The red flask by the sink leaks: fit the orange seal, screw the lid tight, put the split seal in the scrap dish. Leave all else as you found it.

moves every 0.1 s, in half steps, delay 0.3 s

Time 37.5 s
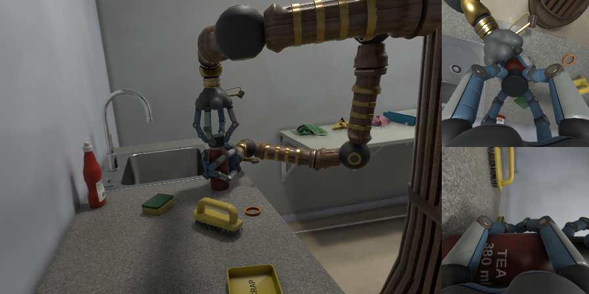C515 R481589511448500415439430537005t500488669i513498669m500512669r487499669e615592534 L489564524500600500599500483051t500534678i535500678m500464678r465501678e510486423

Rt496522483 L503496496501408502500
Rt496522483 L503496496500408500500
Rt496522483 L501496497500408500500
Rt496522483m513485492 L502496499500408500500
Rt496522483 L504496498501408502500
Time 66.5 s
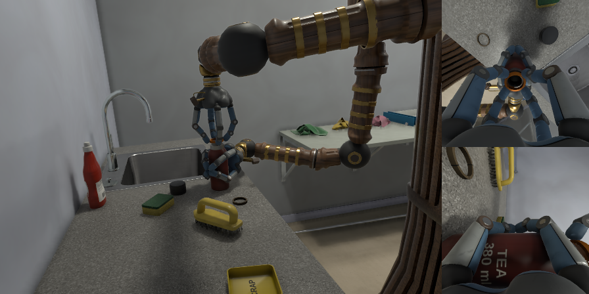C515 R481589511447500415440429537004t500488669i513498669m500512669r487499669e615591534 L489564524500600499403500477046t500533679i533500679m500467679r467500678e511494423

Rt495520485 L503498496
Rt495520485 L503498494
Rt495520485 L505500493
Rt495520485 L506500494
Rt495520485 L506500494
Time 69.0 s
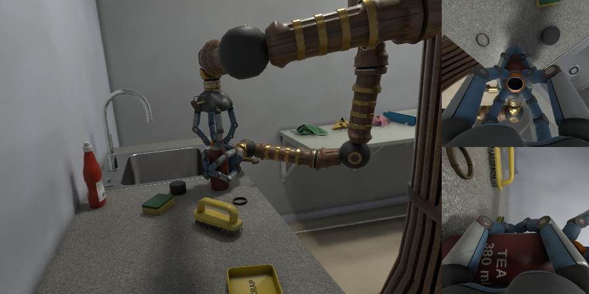C515 R481589511447500415440429537004t500488669i513498669m500512668r487499669e615591534 L489566524500600500403500477042t500531678i531500678m500469678r470500678e511495423

Rt495520485 L503516496
Rt495520486
Rt495520486m512484490 L501516497
Rt495520485
Rt495520485
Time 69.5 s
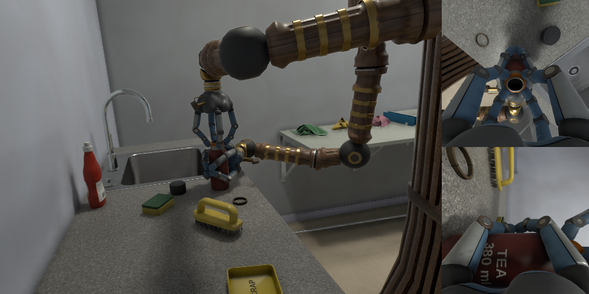C515 R481589511448500415440429537004t500489669i513498669m500512669r487499669e615591535 L489567524499600500403499477042t500531678i531500678m500469678r469500678e511495423

Rt495520486m513485492
Rt495520486 Lt500491496i486500494m500514494r514500494
Rt495520486 L503510496t500497499i495500498m500505498r505500498
Rt495520486m513484491 L503506496t500501500i501500500m500499500r499500500
Rt495520485 L503506496t500501500i501500500m500499500r499500500
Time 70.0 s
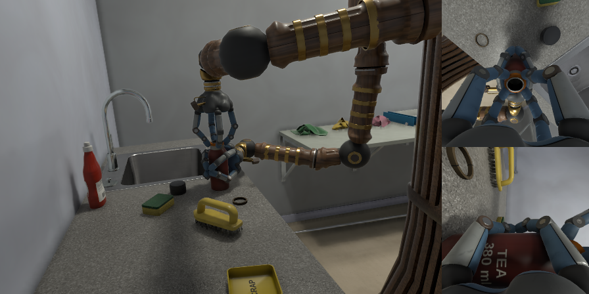C515 R481589511448500415440429537004t500488669i513498669m500512669r487499669e615591535 L489567524499600500403499477042t500531678i531500678m500469678r469500677e511495423

Rt495520486m512483490 L503504496t500502500i502500500m500499500r499500500
Rt495520486 L504490498t500503500i502500500m500498500r498500500
Rt495520486 L504474498t500506500i506500500m500494500r494500500
Rt495520486 L504446498t500512500i512500500m500487500r487500500
Rt495520486 L496428497500498500500t500511501i512500501m500488501r488500501
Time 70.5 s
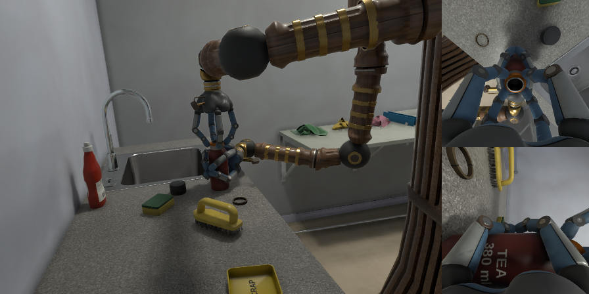C515 R481589511448500415440429537004t500488669i513498669m500512669r487499669e615591534 L489566524500600499403500477047t500534678i534500678m500466678r467500678e511495423

Rt495520486r520484488 L472434495500492500500
Rt495520486 L446456493502484499500
Rt495520486 L422490490502478499500
Rt495520486r521484487 L406520490500474500500t500501500
Rt495520486 L402540488500470500500
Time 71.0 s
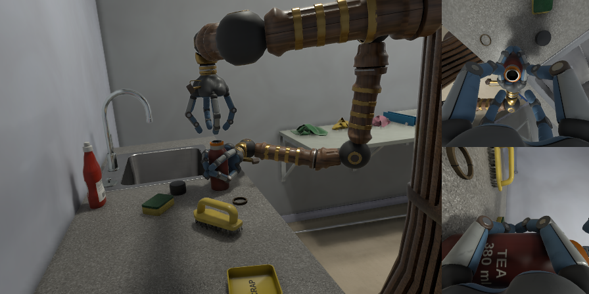C515 R481589511448500415440429537004t500488669i513498669m500512669r487499669e615591534 L482552524500600500404500471072t500546679i546500679m500454679r454500679e511487423

Rt495520486 L406548490501470502500
Rt495520486 L415560490499470503500
Rt495520486 L429574491499474503500
Rt495520486 L446590493500484504500
Rt495520486 L464598492
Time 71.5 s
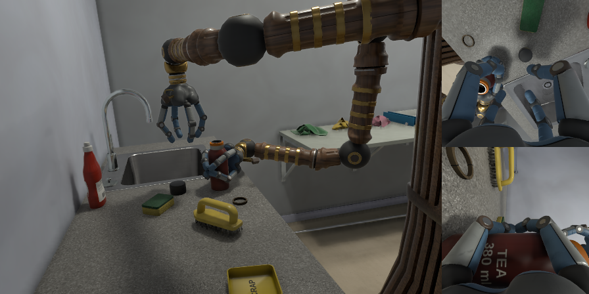C515 R481589511447500415440429537004t500488669i513498669m500512669r487499669e615591534 L457562522502600500416501446073t500547679i546500679m500454679r454500679e513490434

Rt495520486 L483594494
Rt495520486 L495582496
Rt495520485r521484486 L501560497
Rt495520485 L504538498501500502500
Rt495520486 L504516498
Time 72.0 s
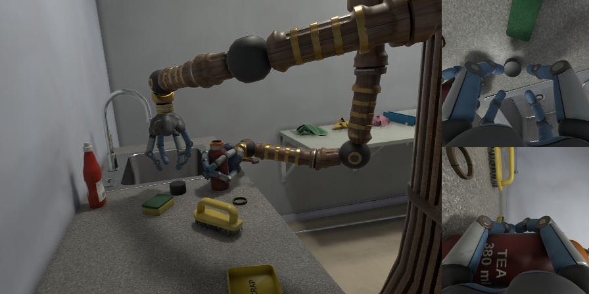C515 R481589511447500415440429537004t500488669i513498669m500512669r487499669e615591534 L447586521501600500420501441073t500547679i546500679m500454679r454500679e517501444

Rt495520486
Rt495520486r520484487
Rt495520486
Rt495520486
Rt495520486
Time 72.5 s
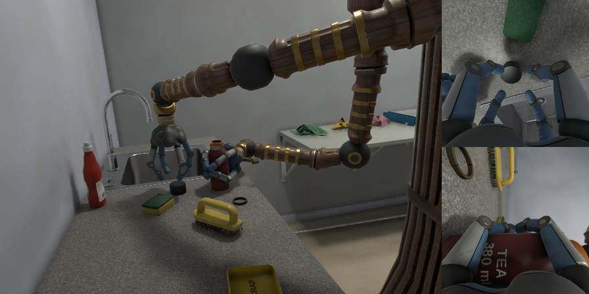C515 R481589511448500415440429537004t500488669i513498669m500512669r487499669e615591534 L447592521500600500420500441073t500547679i546500679m500454679r454500679e518503445

Rt495520486
Rt495520486
Rt495520486
Rt495520486
Rt495520486
